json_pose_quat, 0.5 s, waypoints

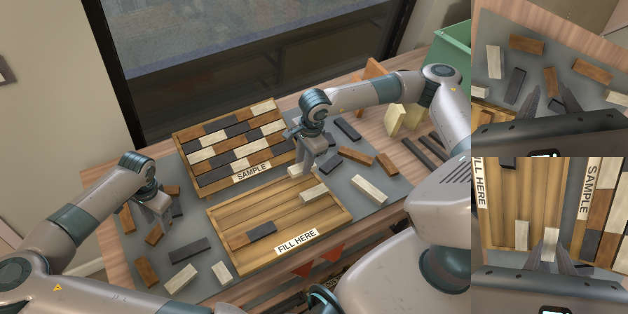R 540 -143 83, 0 -1 -100, 100 -4 0, 33. L 566 337 68, 0 0 -100, 86 51 0, 49. Base. Camera 13 346 957, 58 -28 -77, -45 -89 -2
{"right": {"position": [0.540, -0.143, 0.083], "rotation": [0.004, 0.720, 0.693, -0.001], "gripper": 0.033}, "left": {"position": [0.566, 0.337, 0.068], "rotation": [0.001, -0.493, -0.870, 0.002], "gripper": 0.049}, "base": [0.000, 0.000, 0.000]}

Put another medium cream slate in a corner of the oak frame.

{"right": {"position": [0.536, -0.135, 0.078], "rotation": [0.001, 0.710, 0.704, 0.000], "gripper": 0.000}, "left": {"position": [0.570, 0.345, 0.064], "rotation": [0.000, -0.481, -0.877, 0.000]}}
